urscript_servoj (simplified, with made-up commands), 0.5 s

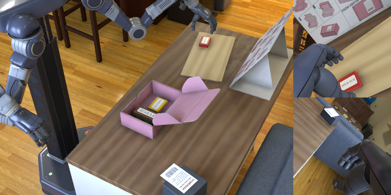R joints 94 40 -28 112 68 -106 -28, 327 -466 195, 17 2 -98, 98 9 17, 29, tips 15 25 124, 21 69 125, 4 69 125, -13 70 122, -27 72 109. L joints 49 45 -3 78 22 -91 -27, 494 538 114, 0 -1 -100, -98 -22 0, 78, tips 15 0 124, 21 -93 125, 4 -93 125, -13 -94 122, -28 -95 107. Torso joints 606. Base. Camera 1216 -1128 1320, -40 62 -68, 86 51 -4
right: servoj([1.6415, 0.6996, -0.4955, 1.9568, 1.1792, -1.8543, -0.4832])
right: rq_move(177)
right: set_thumb([0.015, 0.025, 0.124])
right: set_index([0.021, 0.069, 0.125])
right: set_middle([0.004, 0.069, 0.125])
right: set_ring([-0.013, 0.070, 0.122])
right: set_little([-0.027, 0.072, 0.109])
left: servoj([0.8504, 0.7852, -0.0471, 1.3684, 0.3800, -1.5925, -0.4640])
left: rq_move(49)
left: set_thumb([0.015, 0.000, 0.124])
left: set_index([0.021, -0.093, 0.125])
left: set_middle([0.004, -0.093, 0.125])
left: set_ring([-0.013, -0.094, 0.122])
left: set_little([-0.028, -0.095, 0.107])
set_torso([0.606])
set_base([0.000, 0.000, 0.0000])

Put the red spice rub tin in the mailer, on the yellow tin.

right: rq_move(178)
right: set_middle([0.003, 0.068, 0.125])
left: servoj([0.8794, 0.7686, -0.0314, 1.2232, 0.3770, -1.4419, -0.5446])
left: rq_move(50)
